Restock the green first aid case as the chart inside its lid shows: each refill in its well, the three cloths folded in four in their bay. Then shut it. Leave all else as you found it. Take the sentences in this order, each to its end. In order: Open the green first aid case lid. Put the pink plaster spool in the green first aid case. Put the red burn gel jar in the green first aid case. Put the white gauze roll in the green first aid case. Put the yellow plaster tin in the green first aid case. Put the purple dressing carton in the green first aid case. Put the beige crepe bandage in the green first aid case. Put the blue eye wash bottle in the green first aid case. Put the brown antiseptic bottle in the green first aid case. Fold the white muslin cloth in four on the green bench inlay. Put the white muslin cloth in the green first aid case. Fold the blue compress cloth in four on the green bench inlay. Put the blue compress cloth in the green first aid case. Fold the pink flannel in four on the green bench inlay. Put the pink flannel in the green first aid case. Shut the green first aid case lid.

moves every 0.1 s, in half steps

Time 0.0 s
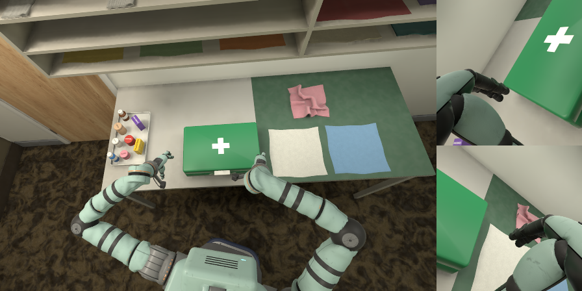C566 R526721322500600500532500595081t513490603i518589604m503590605e581677257 L430732329500600500469500405081t513510603i518411604m503410605e363712267

R502498496 L500496497
B501504503
R502496499 B504513511
B508525521
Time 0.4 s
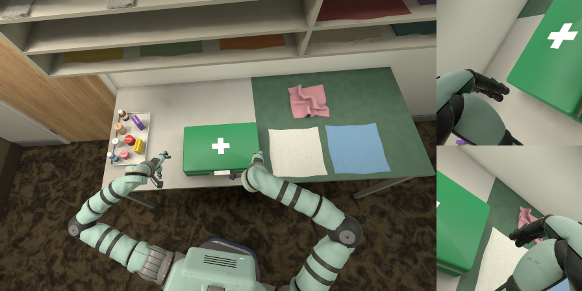C566 R521720324499600500529500596081t513490603i518589604m503590605e578677260 L425731329499600500471500404081t513510603i518411604m503410605e360712267

B511536531
B513546540
R490498501 B515554546
B516558549
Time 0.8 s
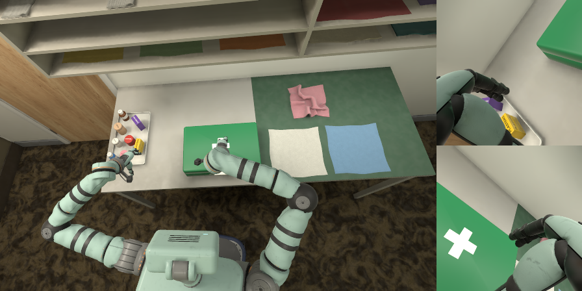C566 R484721341500600499517501599081t513490603i518589604m503590605e553677282 L388732334500600500483500401081t513510603i518411604m503410605e336712263

B516559550
B516557548
B515552544
B512544538
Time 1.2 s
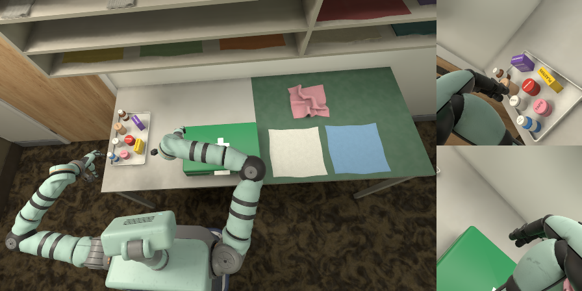C566 R442721353500600499503501600081t513490603i518589604m503590605e518677305 L348732332501600500498500400081t513510603i518411604m503410605e306712255

B510535530
B507523520
B503510509
hold
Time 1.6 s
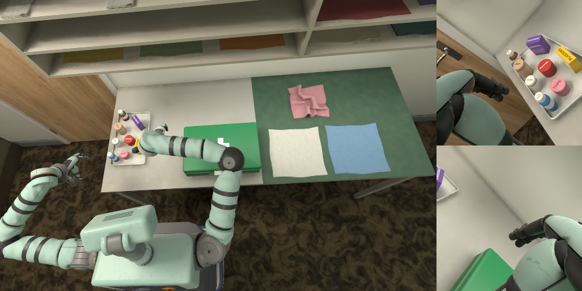C566 R427721356500600500498500600081t513490603i518589604m503590605e503677313 L334732330501600500503500400081t513510603i518411604m503410605e293711250

hold
hold
hold
hold
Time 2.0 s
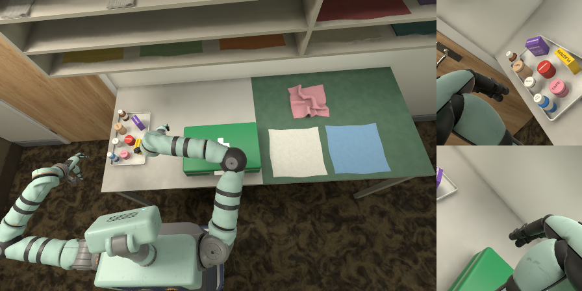C566 R428721356500600499498501600081t513490603i518589604m503590605e502677313 L335732330500600500503500400081t513510603i518411604m503410605e293712250

hold
hold
hold
L505496496
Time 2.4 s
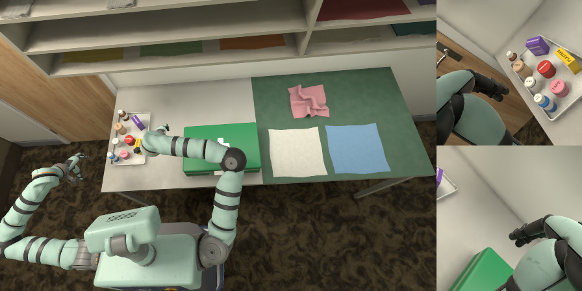C566 R428721356500600500498500600081t513490603i518589604m503590605e502677313 L335732330500600500503500400081t513510603i518411604m503410605e293712250

hold
R502502496498502501500
R509516492488506505500 L500496497
R521536485475512511500
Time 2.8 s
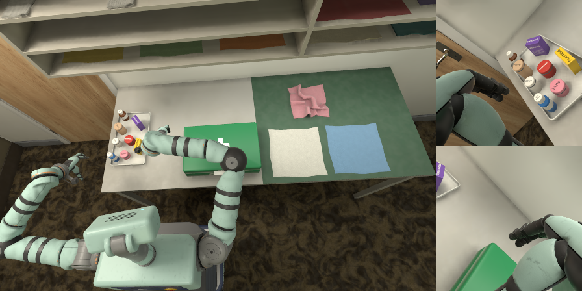C566 R429724355497600493501507600081t513490603i518589604m503590605e503678314 L335732330500600500503500400081t513510603i518411604m503410605e293712250

R532556473462518517500e533538511
R539570459450526522500e545548509
R545580445436536526500e556562507
R549584429423544527500e565574502
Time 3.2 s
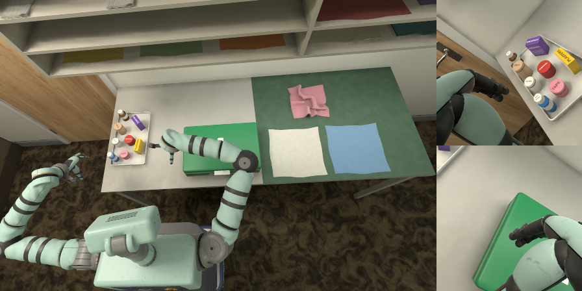C566 R437740343474586456518549585081t513490603i518589604m503590605e513689316 L335732330500600500503500400081t513510603i518411604m503410605e293712250

R552578416411552529500e574580491
R553566405402560527500e584586478
R553546399392568524500e585588464
R553526402382572519500e585582448
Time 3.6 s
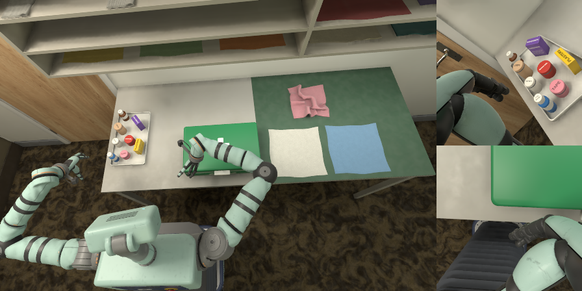C566 R447752322432530433529595513081t513490603i518589604m503590605e531707310 L335732330500600500503500400081t513510603i518411604m503410605e293712250

R555508411374572516500e585576433
R555490426369572510500e583566418
R556478449363570507500e575552406
R560472469361566506500e566532399
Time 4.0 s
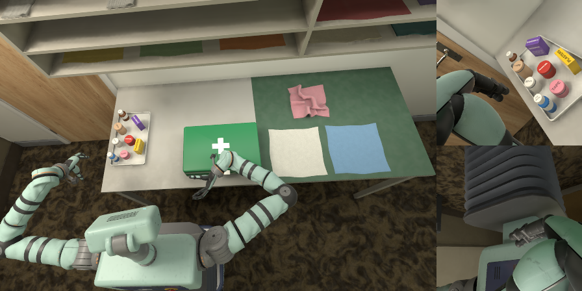C566 R458747309405476482502557418081t513490603i518589604m503590605e550720292 L335732330500600500503500400081t513510603i518411604m503410605e293712250

R565474486362562508500e556512396
R569482504363558510500e543494405
R572492517366552513500e534478410
R576502524371548516500e523470422
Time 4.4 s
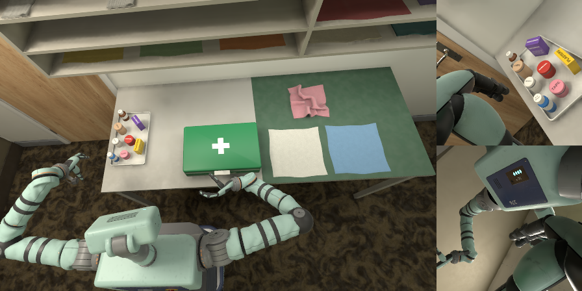C566 R474745313413487547461459417081t513490603i518589604m503590605e560718270 L335732330500600500503500400081t513510603i518411604m503410605e293712250

R576514524382544519500e513460436
R576524521394542520500e505454451
R572530517405540521500e500454463
R566536509415538520500e496456474
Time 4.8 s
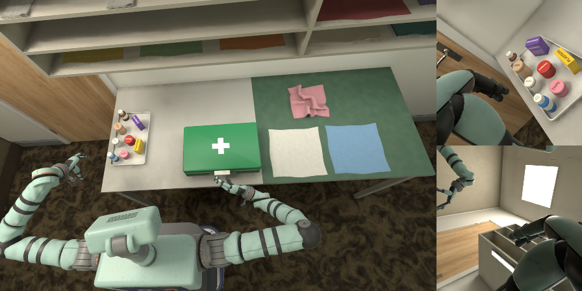C566 R491752319431523569456411486081t513490603i518589604m503590605e562708258 L335732330500600500503500400081t513510603i518411604m503410605e294712250

R559534504429534519500
R551530501445530516500
R538526499457524511500
R527518498468518509500
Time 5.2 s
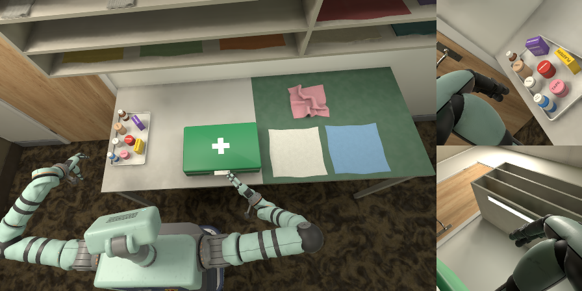C566 R501760319442544568467411530081t513490603i518589604m503590605e560700256 L335732330500600500503500400081t513510603i518411604m503410605e294711250

R517510496483512504500
R507502496494504502500
hold
hold
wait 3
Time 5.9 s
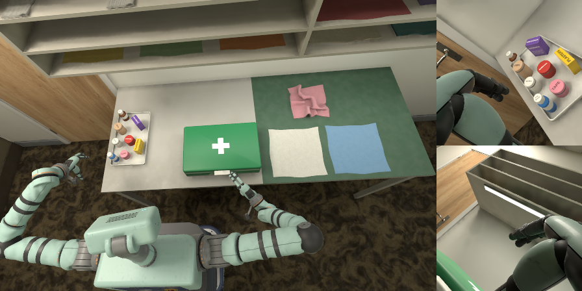C566 R503761319443547567470412536081t513490603i518589604m503590605e560699255 L335732330500600500503500400081t513510603i518411604m503410605e294711250

R499494496
hold
hold
hold
R499502498501502502500t500503501i500498501m500499500
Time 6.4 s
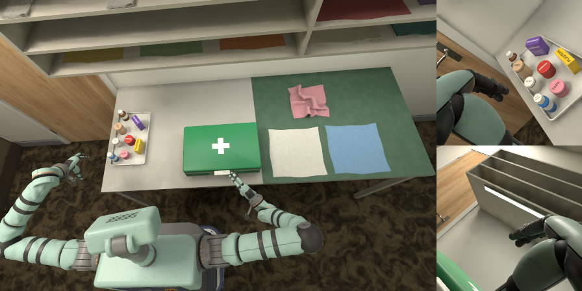C566 R502760319443547567470412536081t513490603i518589604m503590605e560698255 L335732330500600500503500400081t513510603i518411604m503410605e294711250

R499508498504502505500t500508503i500495502m500497501
R502512499507500505500t500501500i500498500m500499500
R500516497508500506500t500512502i500492502m500495500
R499516498508500506500t500501500i500501500m500499500
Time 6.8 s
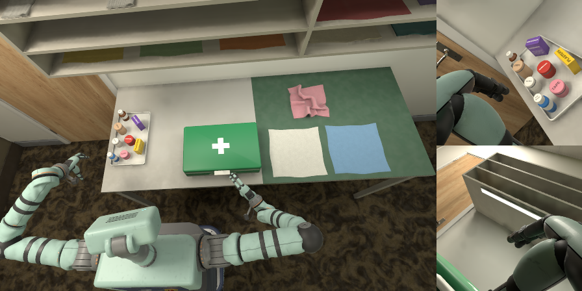C566 R502763319442541570474409532078t513495605i518583606m503587605e561705255 L335732330500600500503500400081t513510603i518411604m503410605e294711250

R497516500508500506500t500503500i500500499m500496500
R496516501508502506500i500503498m500496500
R496516501508502506500t500502500i500501499
R496514501507500505500t500503500i500502499m500496500
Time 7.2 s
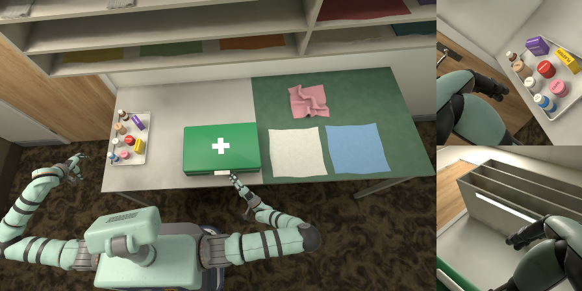C566 R501767319440534573479406526070t513498605i517580607m504583605e563714256 L335732330500600500503500400081t513510603i518411604m503410605e294711250

R497512503507500505500t500503500i500500499m500495500
R495512504507500505500i500505499
R494512502504500505500t500503500i500508498m500495500
R494512502504502505500i500509498m500495500
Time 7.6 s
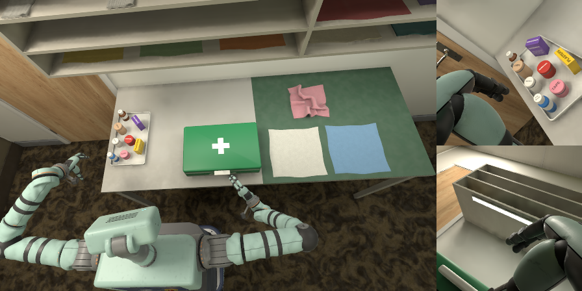C566 R500771320439528574482404522066t513502605i517582606m504577605e563722256 L335732330500600500503500400081t513510603i518411604m503410605e294711250

R495510504505502503500t500503500m500495500
R494510505505500503500m500495500
R492510507t500505500m500495500
R492508507503500503500t500503500m500495500
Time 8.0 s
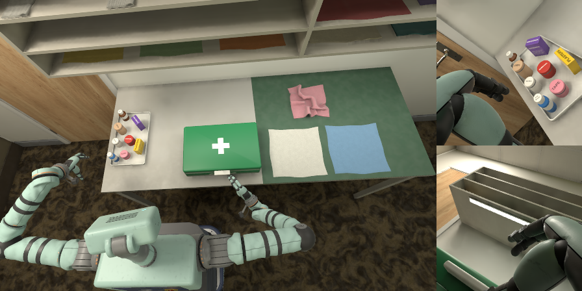C566 R499774322439524575485403519061t513505605i517586605m504571605e563728256 L335732330500600500503500400081t513510603i518411604m503410605e294711250

R494508505503500503500t500505500m500495500
R494506505504500502500t500502500m500495500
R492506507t500505500m500495500
R490506506t500504500i500501500m500498500
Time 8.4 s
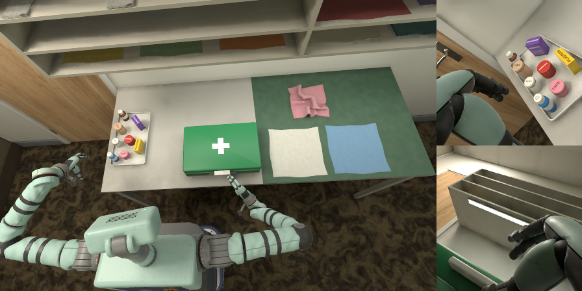C566 R497776324438521576486402516054t513509605i517586605m504565606e562733257 L335732330500600500503500400081t513510603i518411604m503410605e294711250

R491506508t500508499i500494501m500497499
R492504509t500499500i500499500m500497500
R489504512t500503500i500495500m500495500
R486504515t500503500i500492499m500495500
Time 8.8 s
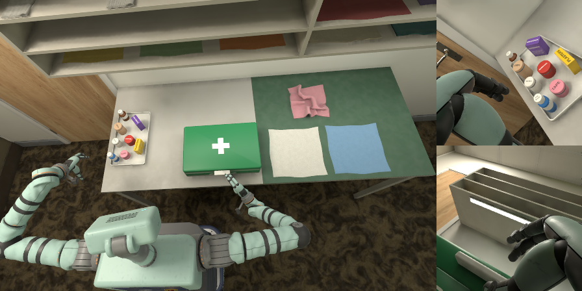C566 R495777327438521576486402516047t513512605i517582606m504562605e561737259 L335732330500600500503500400081t513510603i518411604m503410605e294711250

R485502516t500506500i500490500m500495500
R486500515t500508500i500490500
R491500511t500503500i500489500
Rt500504500i500490500
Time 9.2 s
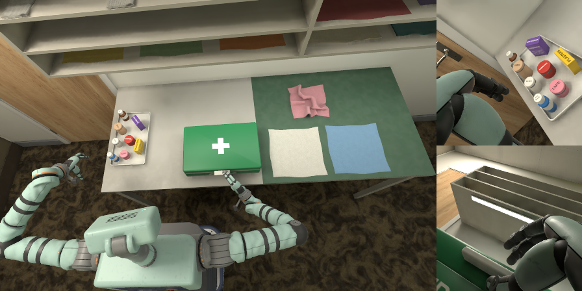C566 R492778330438521576486402516031t513520605i517569606m504557605e560740260 L335732330500600500503500400081t513510603i518411604m503410605e294711250

Rt500503500i500490500
Rt500503499i500498499m500498499
Rt501514496i500492498m500495498
R499496498t500501500i500494500m500499500
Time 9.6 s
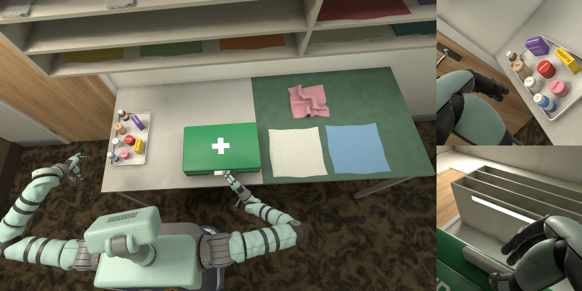C566 R492778330438521576486402516021t513525604i517561605m504555604e560740260 L335732330500600500503500400081t513510603i518411604m503410605e294711250

R494496505i500496501
R491498511t499496502i500497501m500501501
R491498511t500503499i500498499m500498500
R492498507t499500500i501498500m500499500
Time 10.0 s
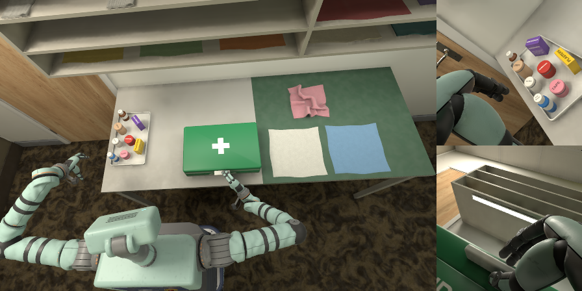C566 R490778332438521576486402516018t513525604i517555605m504554605e559741262 L335732330500600500503500400081t513510603i518411604m503410605e294711250

R495498504t500499500
Rm500501500
hold
Rt500502500i500496500m500499501
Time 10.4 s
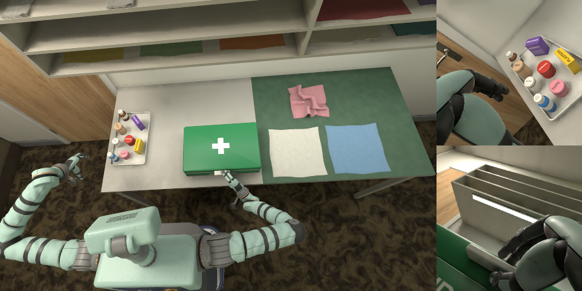C566 R490778333438521576486402516017t513524604i518554606m504553604e559742262 L335732330500600500503500400081t513510603i518411604m503410605e294711250

Rt500505500i500494500m500497501
Ri500494500
Rt500505500i500493499m499496500
Rt500503500i500493499m499496500
Rt500499500i499498499m500496500
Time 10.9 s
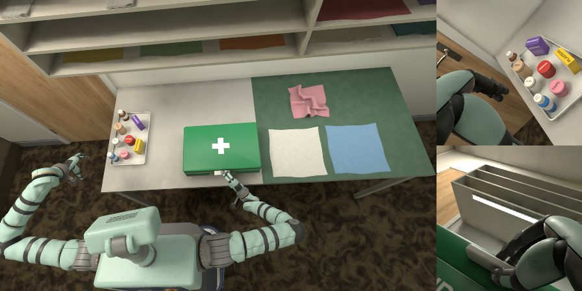C566 R490778333438521576486402516008t513528605i519548606m503548605e559741262 L335732330500600500503500400081t513510603i518411604m503410605e294711250

Rt501507498i499494498m500499500
R500498500t501516494i499490495m500498498
Rt502522491i499486494m500496497
hold
Rt501514495i499490496m500497499
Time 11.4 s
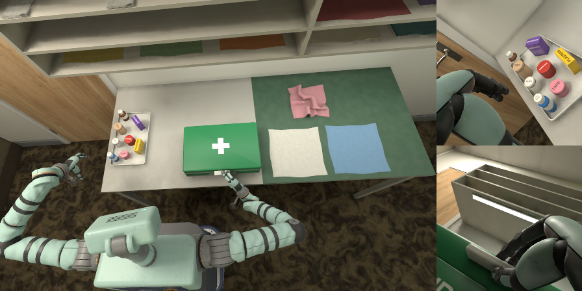C566 R490778333438521576486402516006t513529604i519547605m503548604e559741262 L335732330500600500503500400081t513510603i518411604m503410605e294711250

hold
hold
R500492497498500501500
R500488500
R500484500496500501500
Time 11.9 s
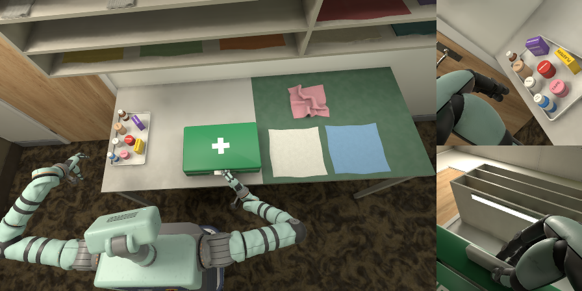C566 R490777333438522575487402517006t513529604i519547605m503548604e559741262 L335732330500600500503500400081t513510603i518411604m503410605e294711250

R500480500494500500500t501516494
R500476500494500500500t501515495
R501476502494500502500
R500472503493500504500
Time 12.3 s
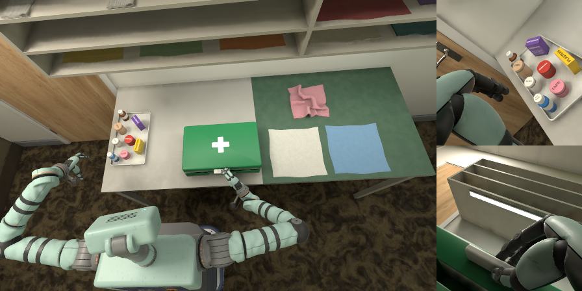C566 R490773334438525574488403523006t513529604i519547605m503548604e561736262 L335732330500600500503500400081t513510603i518411604m503410605e294711250

R500472503493500501500t501518493i498488495m501496498
R501482502t502520492i498487495
R500492500498500501500t502517493i499488495
Rt501514495i499490497m500497499
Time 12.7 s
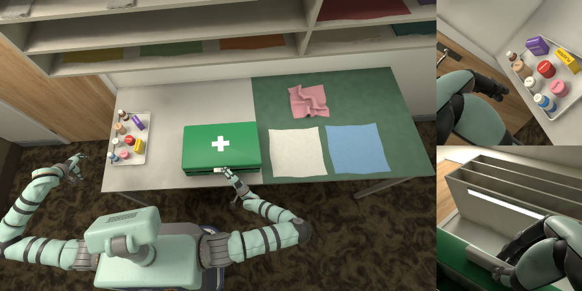C566 R490770334438527574489404526006t513529604i518547605m504548604e561732262 L335732330500600500503500400081t513510603i518411604m503410605e294711250

hold
R502496499
R501486502497500500500t501515495i499489496
R500474506493502501500t501517493i500488495m500496498
R499460508489502502500t502520492i500487494
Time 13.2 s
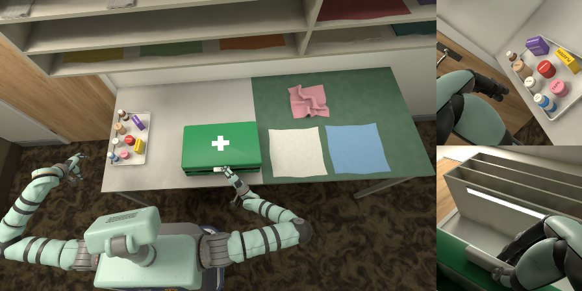C566 R490767335438529573489405528006t513529604i517547606m504548604e562729262 L335732330500600500503500400081t513510603i518411604m503410605e294711250

R500452513486500502500m500496498
R500450516484500503500
R499450517484500503500
R500450518486502502500
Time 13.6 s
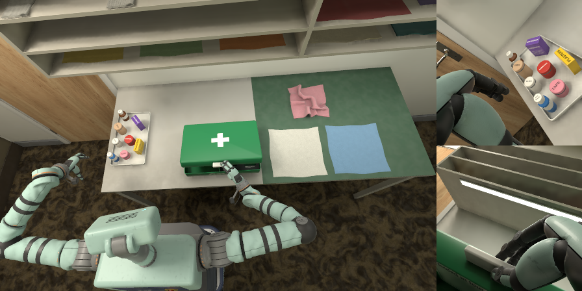C566 R490757338437536569491409540005t513529604i519547605m504548604e562718262 L335732330500600500503500400081t513510603i518411604m503410605e294711250

R500450521486502502500
R500452521484500503500
R498454523484502503500
R498456525486502502500
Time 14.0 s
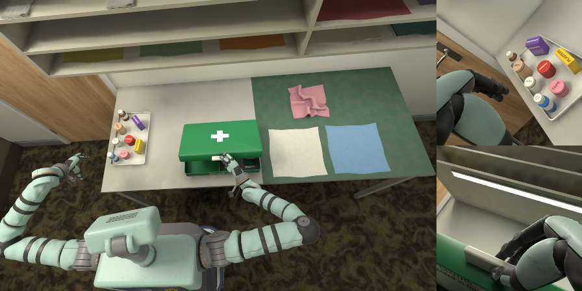C566 R489747343438543565494414551005t513530604i519547605m504548604e561708261 L335732330500600500503500400081t513510603i518411604m503410605e294711250

R499456527486502502500
R501456528486502502500
R499458530486502502500
R499458533486502502500
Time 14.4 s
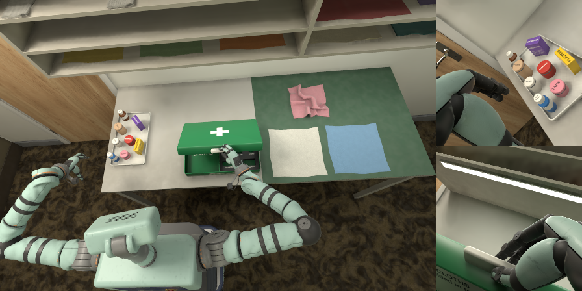C566 R489739350438550560496421561005t513530604i519547606m503548604e560702261 L335732330500600500503500400081t513510603i518411604m503410605e294711250

R499460533486502502500
R500462534486504502500
R500464534486504502500
R500464537486504502500
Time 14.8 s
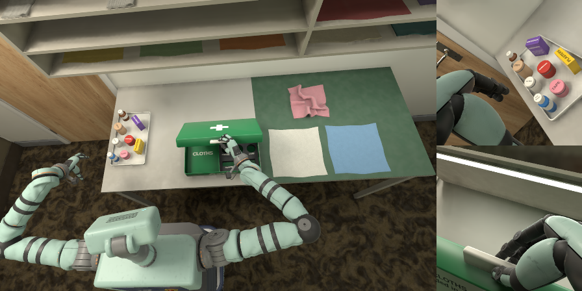C566 R489731358438556555498429570005t513530604i519547606m503548605e559701263 L335732330500600500503500400081t513510603i518411604m503410605e294711250

R499466538484504503500
R499468538484502503500
R499470538486502502500
R497476534489502502500t501518493i498485494m500494497
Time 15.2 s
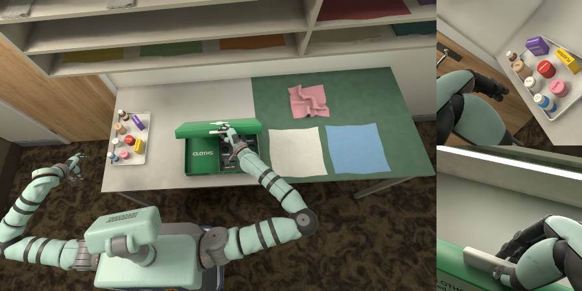C566 R489724367438561549500438578005t513531604i519548606m503548605e558701268 L335732330500600500503500400081t513510603i518411604m503410605e294711250

R498480525491502502500
R498482523493502501500
R498480528490504501500
R496478535487504500500
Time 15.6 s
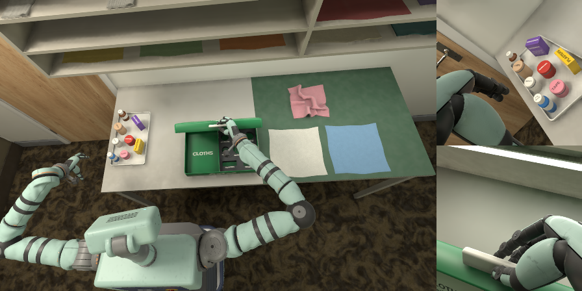C566 R489721373438564545502444583005t514531604i521547606m503548605e554692274 L335732330500600500503500400081t513510603i518411604m503410605e294711250

R497476542486504499500
R497476545484504500500
R497478545484504500500 L499498498
R497480545484504500500i495485493
